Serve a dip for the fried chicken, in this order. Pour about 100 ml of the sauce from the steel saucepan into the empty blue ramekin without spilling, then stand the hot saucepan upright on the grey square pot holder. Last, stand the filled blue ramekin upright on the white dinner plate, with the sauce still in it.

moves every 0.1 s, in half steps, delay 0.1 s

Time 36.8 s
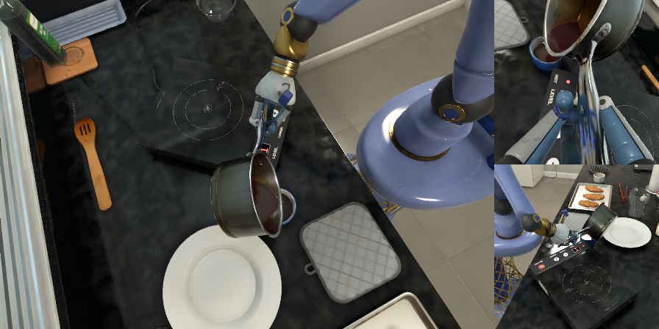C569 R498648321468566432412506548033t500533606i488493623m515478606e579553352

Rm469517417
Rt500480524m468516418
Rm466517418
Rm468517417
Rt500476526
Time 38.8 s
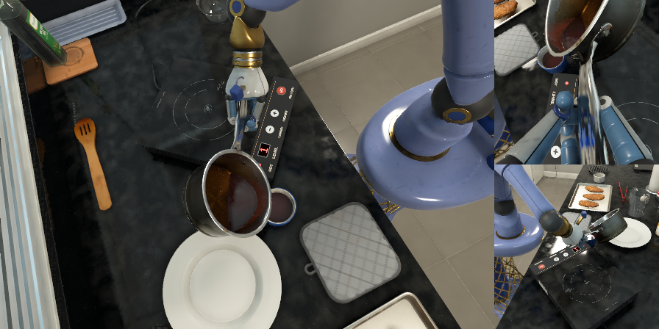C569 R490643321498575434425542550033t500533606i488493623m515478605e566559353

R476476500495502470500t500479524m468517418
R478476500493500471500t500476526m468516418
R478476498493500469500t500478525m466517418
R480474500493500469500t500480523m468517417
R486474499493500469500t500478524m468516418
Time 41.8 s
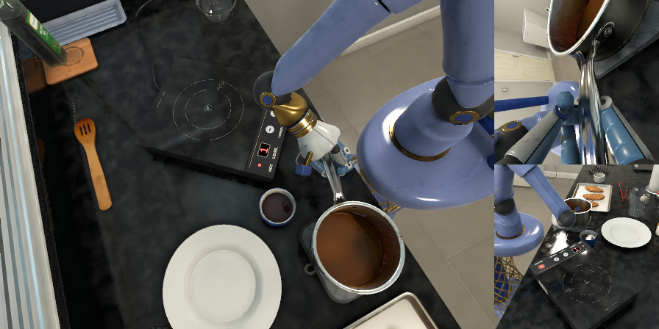C569 R546650298566555450466582545033t500533605i488493623m515478605e563559342

Rm468516418
R500496500t500479526m466517419
Rt500479524m467517418
Rt500476526m467516418
Rt500477525m466517419
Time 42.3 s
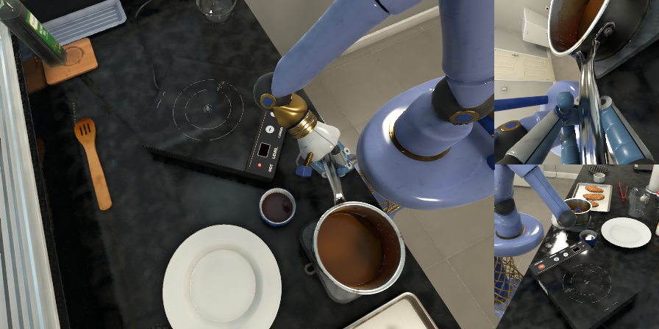C569 R546650298567555450465582545033t500533607i488493623m515478605e562559342

Rt500479524m467517418
R500500502t500477526m468516418
R502504502490496501500t500478524m466517419
R502510500488494501500m468517418
R504514500488492501500t500475525m468516418
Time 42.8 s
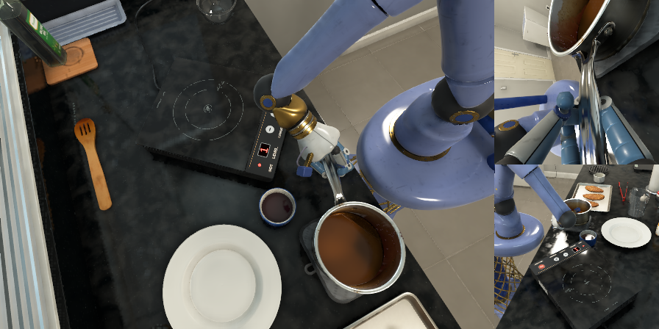C569 R547651298567555451464583544033t500534607i487493623m515478605e562560342

R504514502490492501500t500478524m466517419
R504514502490494501500t500476525m468517418
R500512502m468516418
R500510502494498501500m466517419e489510513
R500506500498498500500
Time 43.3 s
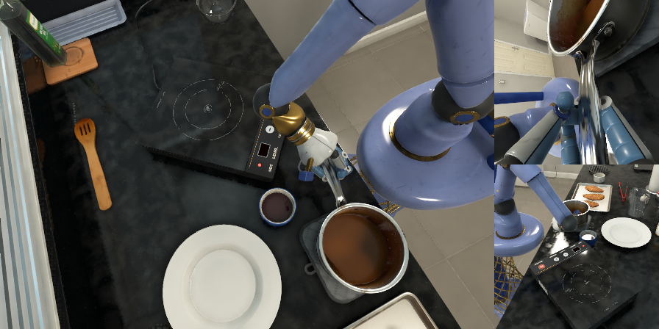C569 R547656298569554453462583540033t500533607i488493623m515478605e558562342

R500504502500500502500t500477527m468516418
R498504502500500502500t500479525
R498502502500500502500t500479525m466517419
R498502500500500502500t500479525m467517418
Rm467516419
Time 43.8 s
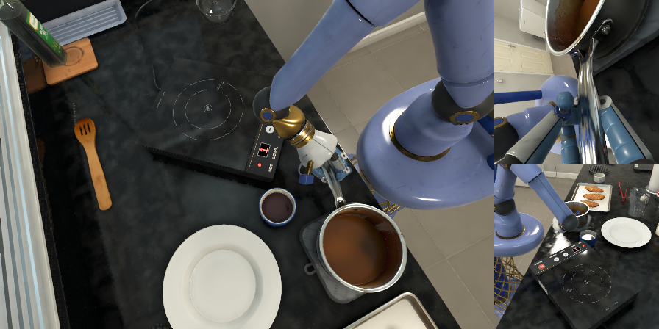C569 R547658298569557456460581543033t500533606i488492623m515478605e557563342

Rt500479523m464517419
Rt500476525m465517419
R500500500500502500500m466516419
Rt500480524m464517419
Rt500477526m466517419
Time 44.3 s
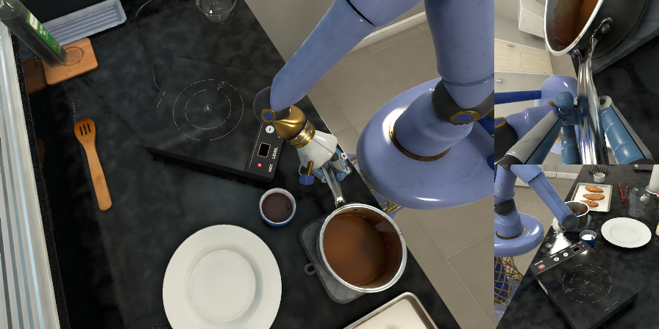C569 R548658298569558456460581544033t500533606i488492623m515478604e557563342

Rt500485520i508505410m496511424
Rt500465533i489493433m509502439
Rt500437541i487490476m516495483
Rt500410541i514505519m493507530
Rt500399536i562534533m443536549
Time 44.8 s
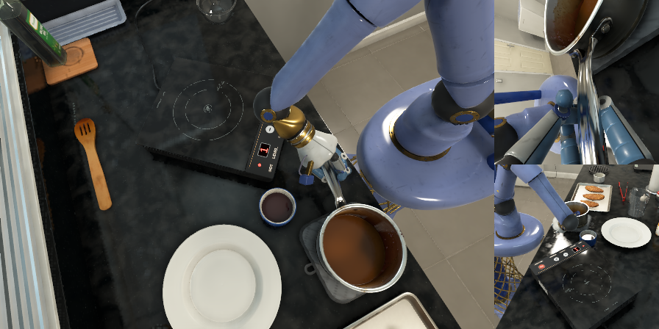C569 R547658298569558456460581544034t500532612i488492625m515475610e557563342

Rt500404531i575545523m424552537
R500498500t500426511i563539503m434555512
Rt500472495i536523490m460532495
Rt500486497m481518493
Rt500490499m493509496
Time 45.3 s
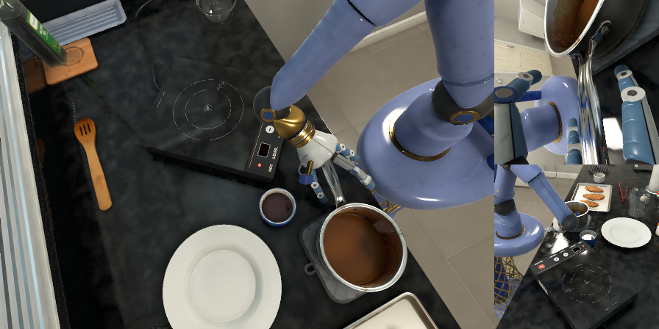C569 R547658298569558456460581544130t500431646i568537650m434530651e557562342

Ri502503499m497506498
Rt500497501m498503498
Rt500498501m499504498
Rt500496501m499504498
Rt500497500m499505498
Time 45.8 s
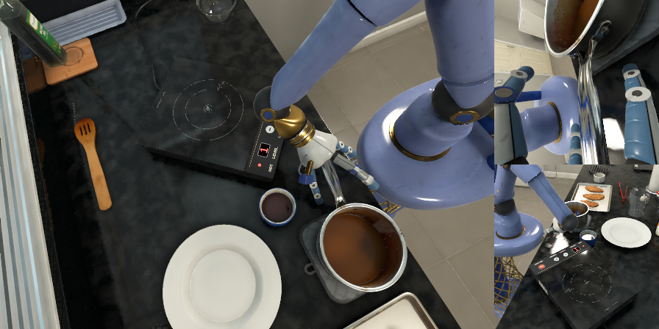C569 R547658298569558456460581544142t500422646i572541647m429539647e558562342

R498498500
R496494502t500499500
R493488507m500501499
R487480509i499500499m500499500
R481472512t500499500
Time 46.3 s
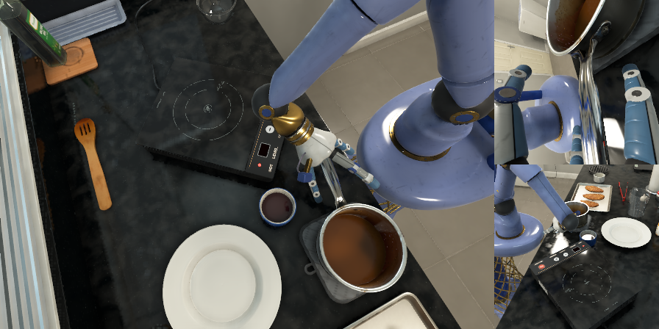C569 R546656299569558456460581544142t500419646i572541648m429543646e558562342

R477460514m500499501
R473448515m501499501
R471440515
R471440511502500502500t500506500i496497500m505497500
R472444501505502506500t500512500i491495500m510494500
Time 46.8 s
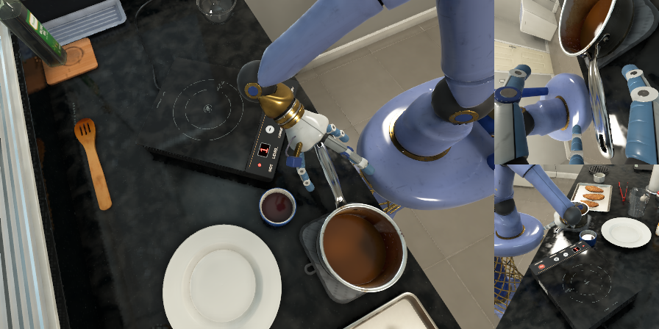C569 R539643303568558456460580544142t500418646i571541647m429541647e561560342

R473452489507506511500t500512500i490494500m510494500
R472464477510508517500t500510500i491495500m510494500
R471478467512510521500t500506500i497498500m504498500
R470492459517514526500t500505500i497498500m504498500
R469502455519516528500t500499500i497498500m502498500
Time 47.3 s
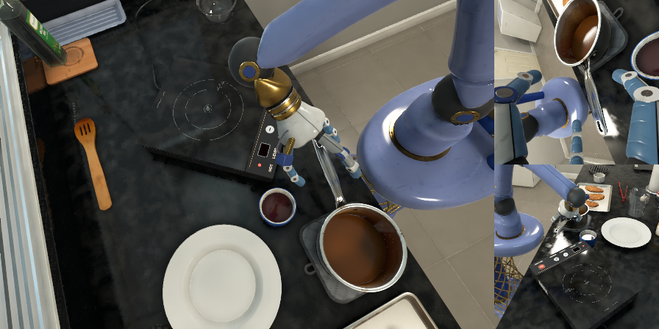C569 R531634298556571458452569554118t500434647i559534647m442534647e568556339

R470506457519514530500t500499500
R468510463517514532500t500499500i501500500m500499500
R469512467519516532500t500505501i493496501m508495501
R471514471519516532500t500501500i499500500m501500500
R470518477519514532500t500504500i495497500m506497500
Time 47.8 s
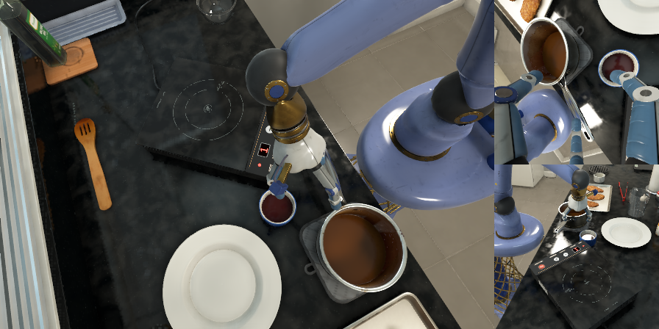C569 R522637288529590467446544572109t500436647i554531647m447530647e576553333

R470522481519514534500t500499499i502501499m497502499
R472524485519516534500
R473526489519516532500
R475530494519514532500
R478532498519514532500
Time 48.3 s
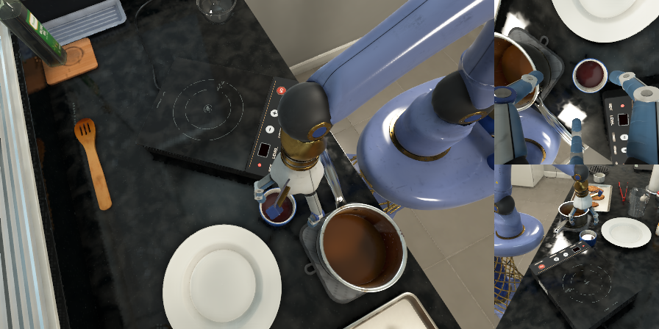C569 R513644284499598482448515584111t500436646i555531647m445531646e581551329

R480530502519514532500
R482530504519512528500
R486526503514510525500
R490520503512508519500
R494514503507506513500
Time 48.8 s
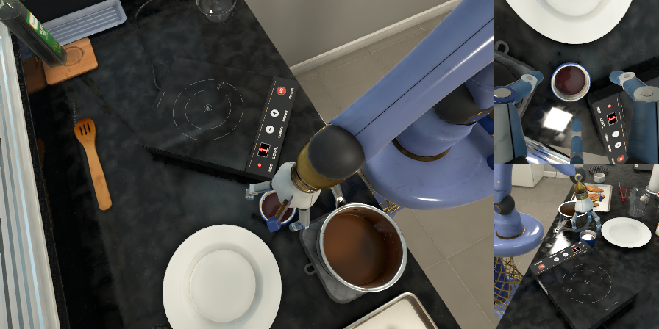C569 R508651285474597499458490590111t500436646i555532647m445532646e583551325

R496508502505504508500
R500504502502502504500
hold
R500500500
hold
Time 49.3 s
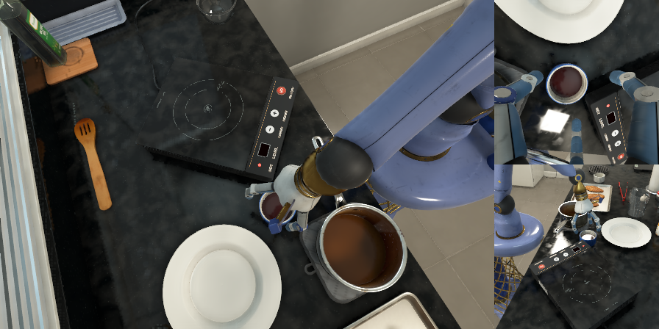C569 R507653285469595502461485591111t500436646i555532647m445532646e583551324

R500498500t500502500i498499500m501499500
R502496500498498496500
R502490500495496492500
R504486498493494487500
R508480495490492481500
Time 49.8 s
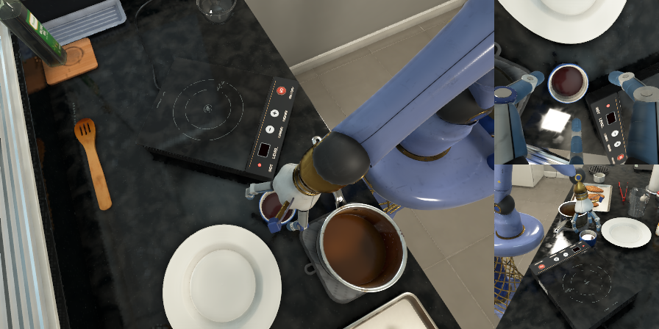C569 R508651285473596500458488590109t500437646i554531647m446531646e583551325

R510476495486490475500
R512472497483488472500
R514470499481488470500
R514472501481488468500
R517474506481486468500
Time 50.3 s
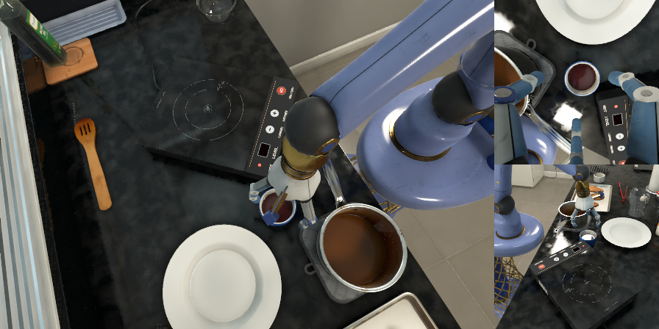C569 R512644284496599484449512586108t500437646i554531647m446531646e581551328

R517476510481486468500
R519478514481488468500
R520482518481488466500
R520484524481486466500e460516526
R521488530481486468500
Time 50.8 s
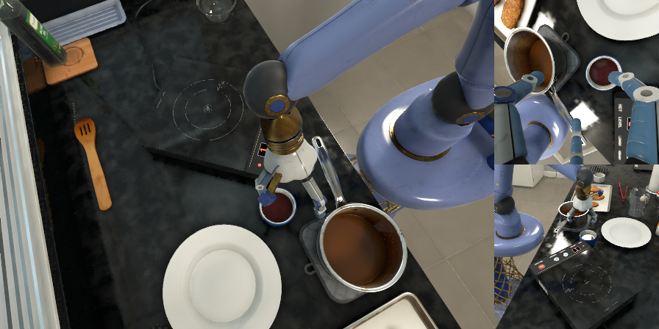C569 R517638286526591468447541574108t500437646i554531647m446531646e574553332

R522490536481488468500
R522492538481488468500
R520494542481486468500
R519498548483486468500
R519500552483486468500
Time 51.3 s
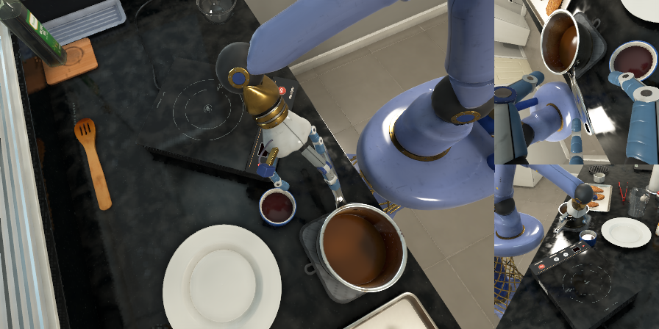C569 R524635296554573458454567558108t500437646i554531647m446531646e565558338

R519506550483488470500
R522516542485490473500
R521524532490492479500
R518526522492492485500
R513524513495494490500
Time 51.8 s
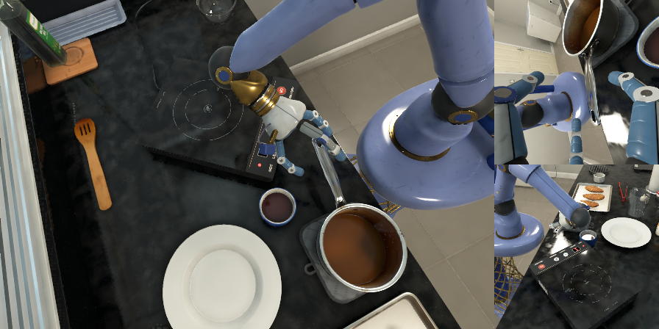C569 R530638307572553455466583544108t500437646i554531647m446531646e555564345

R511522505
R508516499
R504508498
R500502500500500500500
hold
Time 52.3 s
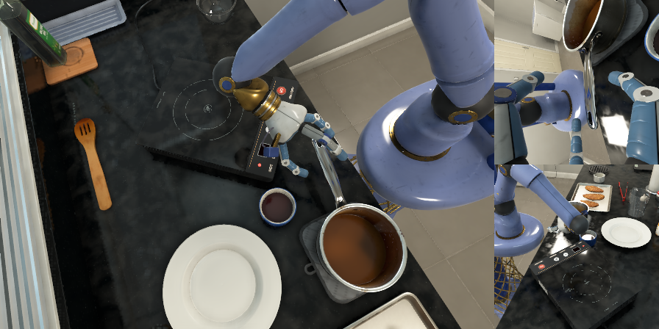C569 R532643308575550456468585542108t500437646i554531647m446531646e553567347

hold
R506504495
R513510493
R523516488
R530524483
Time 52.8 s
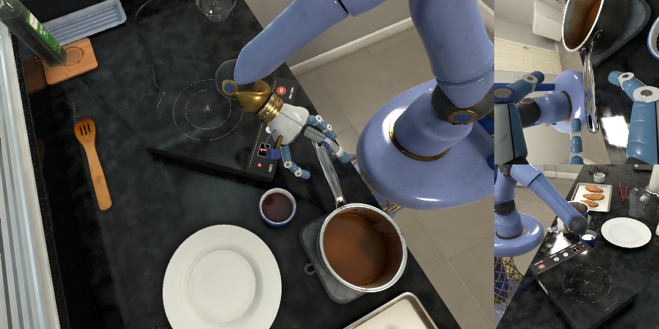C569 R534644307575550456468585542108t500437646i554531647m446531646e553567346

R538530478
R542534478
R540532478
R534528481
R527520485
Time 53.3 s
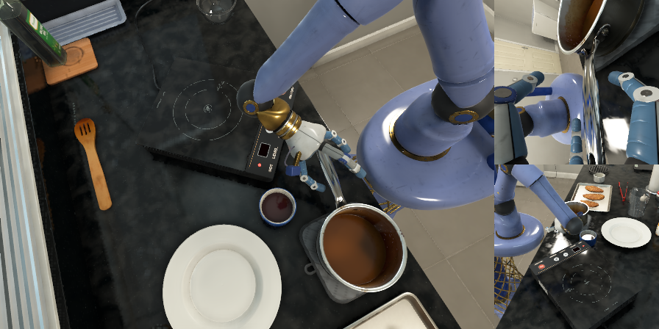C569 R544652301575550456468585542108t500437646i554531647m446531646e554565345

R519514490
R513510493
R508506495
R504502498
hold
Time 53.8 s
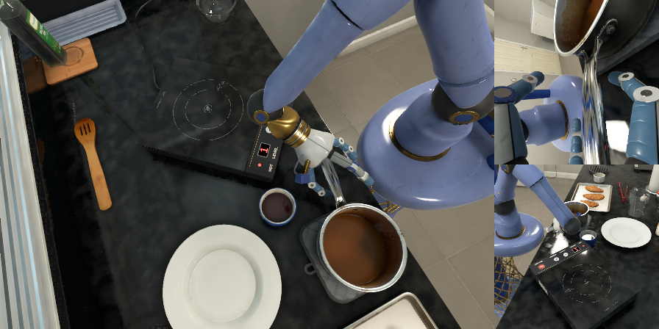C569 R548656299575550456468585542108t500437646i554531647m446531646e554565344

hold
Rt500501501
Rt500514505i496498503m504498503
Rt500539507i482492508m515491507
Rt500562500i468486509m527484509
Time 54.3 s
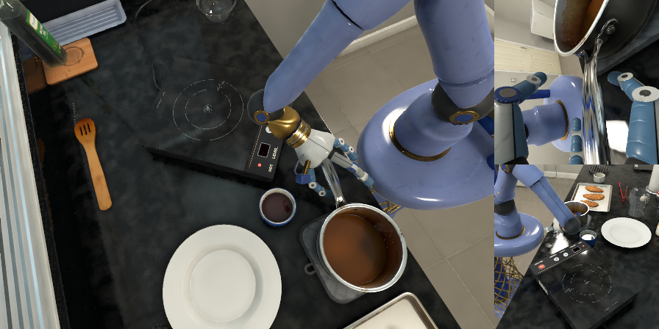C569 R548656299575550456468585542101t500445650i552530648m447530648e554565344

Rt500573484i466485506m531482507
Rt500558477i473487501
Rt500534481i483491499
Rt500512492i498499500
Rt500503497i476484489m526485489
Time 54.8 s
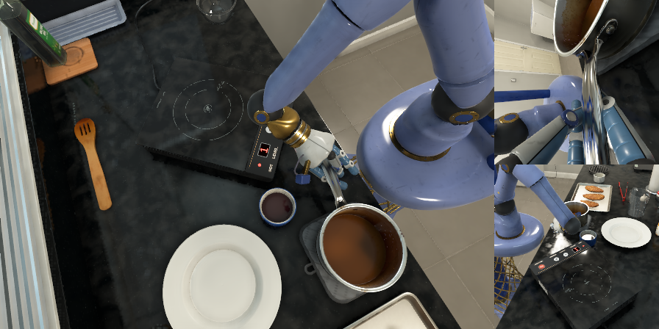C569 R548656299575550456468585542035t500527635i519517657m479512656e554565343

Rt500493501i443461433m558466434
Rt500482502i460470381m540478381
Rt500474504i499494375m500506379
Rt500472508i509504387m487522397
Rt500472515i513506394
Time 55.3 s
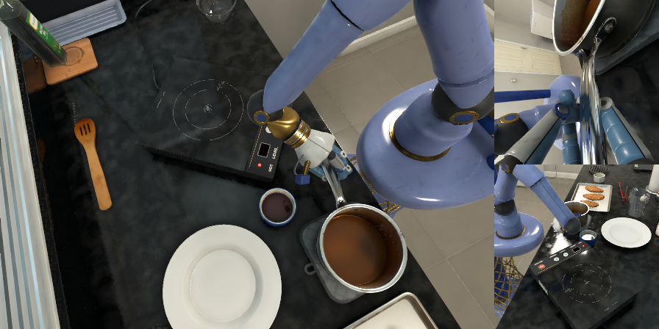C569 R548656299575550456469585543029t500531614i488497627m513480612e554565343

Rt500470523i521510394m475528408
Rt500471526i527515395m470532408
Rt500473528i529516395m470530408
R500498502496498502500i529517395m468530409
R498496502494498503500t500474529m469529409
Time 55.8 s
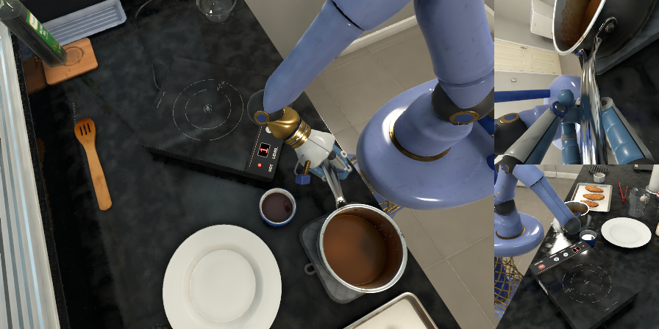C569 R548656299575550456468585543029t500529605i488496626m513479612e554565343

R498492502492496503500i529518395m469527409
R498486504490494505500m467527410
R499474506488494505500i529519396m468527410
R500462504488496505500t500474528i529518396m466527410
R500452502i529519396m467526410
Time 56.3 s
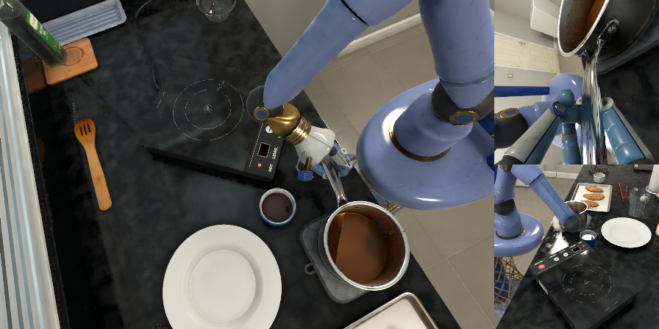C569 R548652300575551457463585538029t500530605i488497626m513479612e556564344

R500446502490498501500m467525410e525484508
R500448500t500474527i528520397m464525411
R498456500t500473527i529519397m465525410
R500468500t500473528i528521398m463525411
R500478500t500474527i529521398m464524411
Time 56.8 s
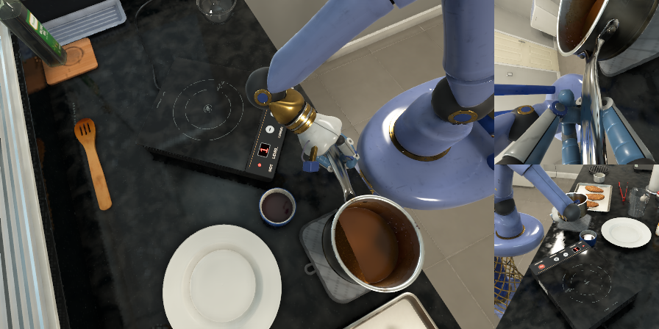C569 R548640300574552458461585536029t500529604i487497626m514479611e563559343

R500486502t500478525i528522399m464522411
Ri529522399m462523413
Rt500478525i529523399m463522412
Rt500478526m464520413
R498496500t500479526i529524400m462521414
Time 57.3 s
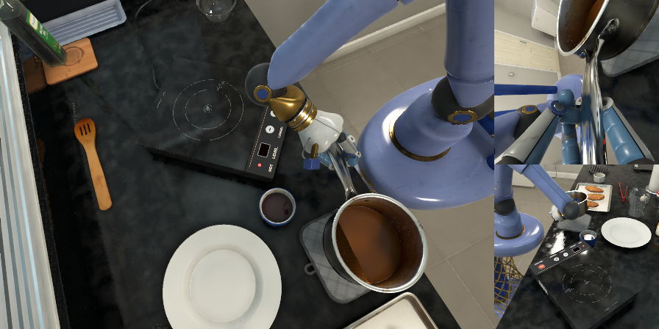C569 R548639300574552457462585536029t500529603i487496625m514479611e565558343

R492494503t500475528i529523400m464520413
R484492506492502501500t500475528i529524401m462521414
R473488511492504501500m463521414
R461484514490506503500t500476528i529525402m463520414
R448482519490508503500m461521415
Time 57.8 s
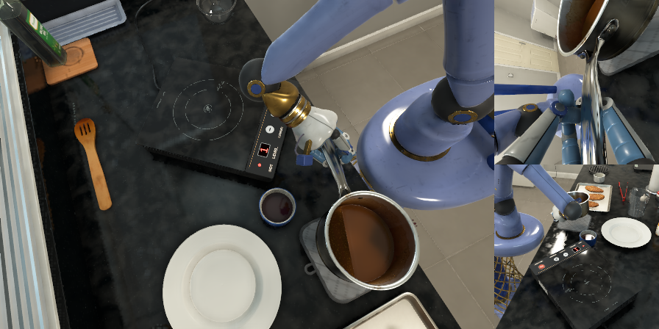C569 R543637301573552456462585537028t500528601i487497625m514479611e564559343

R436480522490510503500m463520415
R422480526490512505500t500477528m462520415
R414482528491512507500m464520415
R411486531489512507500i529524402m464518415
R409490531489514507500t500477527i529525402m462519416
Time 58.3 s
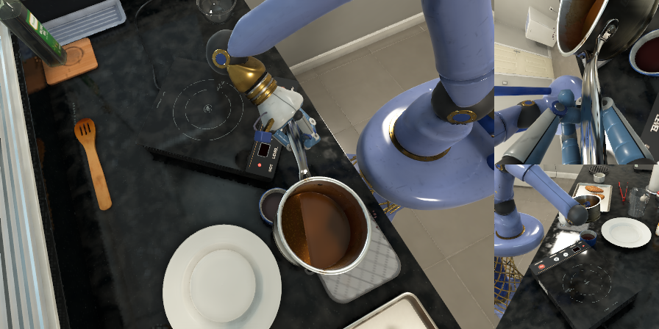C569 R524633308566555449461583539028t500529602i487496625m514479611e557563347

R404494529489514507500i529524402m464519416
R404498529489514507500i529525402m465518416
R406500529489514509500t500477528i529524402m463519416
R412500527489514511500t500477527i529525402m465518416
R424502524489512513500i529524402m463519416
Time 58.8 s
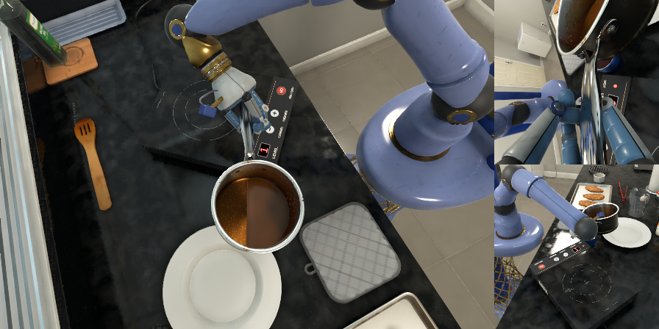C569 R499633316556558440461582542029t500529602i487496625m514479611e544576352

R438504520489510515500t500481525i529525402m465519416
R455506514490508521500t500478526m465518416
R471508511490506525500t500478526i529525403m464519416
R489512507491504529500t500478527i529524402m466519416
R501514506491502531500t500482524i529525403m466517416
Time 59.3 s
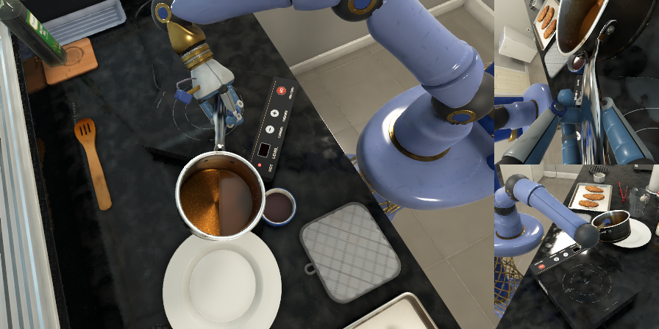C569 R485636321541564435451576544028t500528600i487496625m514479611e539583354

R508512503491500533500t500483524i529524402m466519415
R512510503491500533500i529525403m466518416e546456520
R514510503491500533500i529524402m464519416
R514510503491500531500i529525403m466519416
R514508503491500529500i529524402m467517416
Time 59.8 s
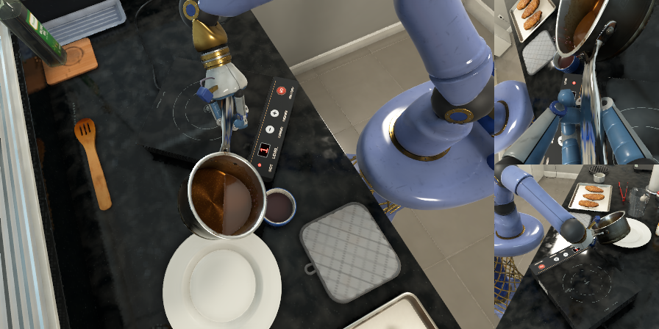C569 R487641321523572435433560543028t500528600i487496625m514479611e549572356

R514506503493500529500t500483525i529525403m465518416
R514506503493500529500i529524402m467518415
R514506501493500527500t500482525i529525403m465519416
R514504503493500527500t500482524i529524403m467519415
R514504503491498527500t500482524i529525403m467517416
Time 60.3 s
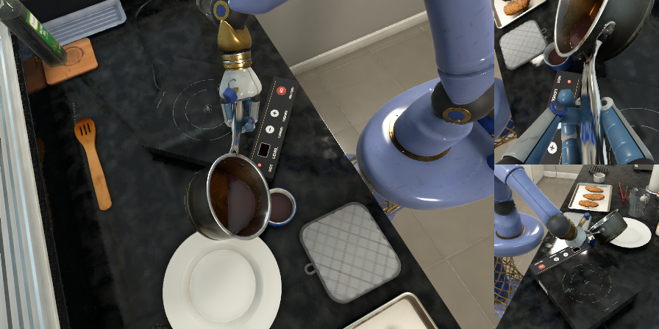C569 R490644321506575435420543542029t500529602i487496625m514479611e560564356

R514504503490498525500i529524403m465519416
R512504503492500521500t500478527i529525403m468518415
R510502503492500519500i529524403m466519416
R508500501491500515500t500482525i529525403m467519415
R506500501493500511500t500482524i529524403m468518415
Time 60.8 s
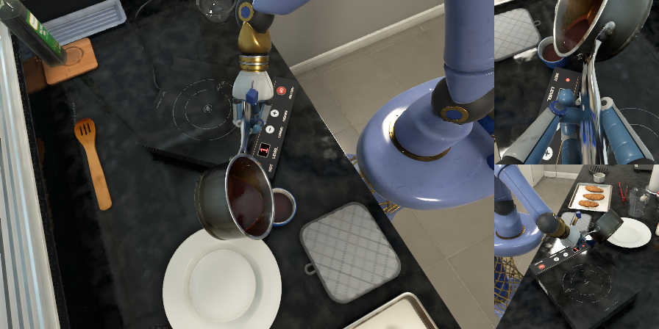C569 R493646321493575434413528541029t500529602i487496625m514479611e568559356

R504498502493500509500t500482524i529525403m466519416
Rt500483524i529524403m467519415
Rt500483524i529525403m467517416
Rt500482523i529524403m465519416
Rt500482523i529525403m466518416
